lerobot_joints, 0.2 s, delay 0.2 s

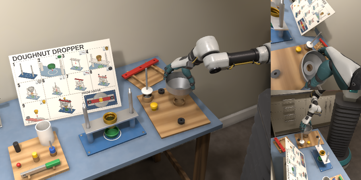R joints -19 43 117 11 -68 54, 370 -426 128, 0 0 -100, 86 -51 0, 96, tips 16 -17 120, 21 111 121, 3 111 123, -13 109 121, -29 104 102. Torso joints 452. Base. Camera 407 693 1000, 10 -77 -63, -99 -9 -5
{"j1.pos": -18.6, "j2.pos": 43.3, "j3.pos": 117.4, "j4.pos": 11.2, "j5.pos": -68.2, "j6.pos": 54.1, "grip.pos": 100, "thumb_x.pos": 16.3, "thumb_y.pos": -17.3, "thumb_z.pos": 120.3, "index_x.pos": 21.3, "index_y.pos": 111.4, "index_z.pos": 121.0, "middle_x.pos": 3.5, "middle_y.pos": 111.0, "middle_z.pos": 122.8, "ring_x.pos": -13.0, "ring_y.pos": 108.7, "ring_z.pos": 120.7, "little_x.pos": -28.5, "little_y.pos": 104.1, "little_z.pos": 101.8, "t1.pos": 452.3, "forward.pos": 0.0, "left.pos": 0.0, "turn_left.pos": 0.0}

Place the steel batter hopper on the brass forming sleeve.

{"j1.pos": -19.0, "j2.pos": 45.2, "j3.pos": 118.6, "j4.pos": 12.3, "j5.pos": -68.9, "j6.pos": 55.5, "grip.pos": 100, "thumb_x.pos": 11.5, "thumb_y.pos": 1.7, "thumb_z.pos": 123.3, "index_x.pos": 20.4, "index_y.pos": 95.7, "index_z.pos": 125.8, "middle_x.pos": 4.4, "middle_y.pos": 97.0, "middle_z.pos": 124.8, "ring_x.pos": -11.9, "ring_y.pos": 104.0, "ring_z.pos": 121.4, "little_x.pos": -28.6, "little_y.pos": 104.1, "little_z.pos": 101.8, "t1.pos": 452.3, "forward.pos": -0.2, "left.pos": 0.0, "turn_left.pos": 0.0}
